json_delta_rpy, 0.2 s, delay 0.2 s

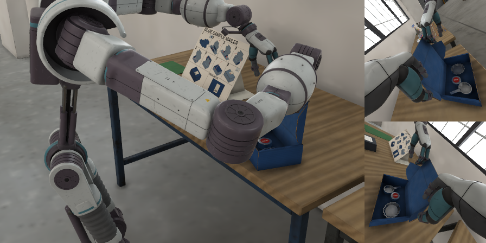R 716 -139 1068, 13 8 -99, 50 86 13, 46, tips 22 20 153, 30 86 154, 6 86 155. L 716 134 1069, 13 -8 -99, -51 85 -14, 45, tips 22 -20 153, 30 -86 155, 6 -86 155. Base. Camera -28 -1406 1741, 22 86 -47, 97 -26 -2

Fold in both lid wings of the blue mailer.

{"right": {"position": {"x": 2.9, "y": -8.4, "z": -2.6}, "rotation": {"roll": 4.6, "pitch": 5.0, "yaw": -4.8}, "grip": 0.17, "thumb": {"thumb_x": 1.0, "thumb_y": 9.0, "thumb_z": -1.2}, "index": {"index_x": 0.0, "index_y": -6.7, "index_z": -1.0}, "middle": {"middle_x": 0.0, "middle_y": -4.2, "middle_z": -0.3}}, "left": {"position": {"x": 2.9, "y": 8.9, "z": -2.1}, "rotation": {"roll": -4.4, "pitch": 4.5, "yaw": 4.8}, "grip": 0.28, "thumb": {"thumb_x": 0.0, "thumb_y": -2.6, "thumb_z": 0.2}, "index": {"index_x": 0.0, "index_y": 3.9, "index_z": 0.2}, "middle": {"middle_x": 0.0, "middle_y": 4.8, "middle_z": 0.1}}}
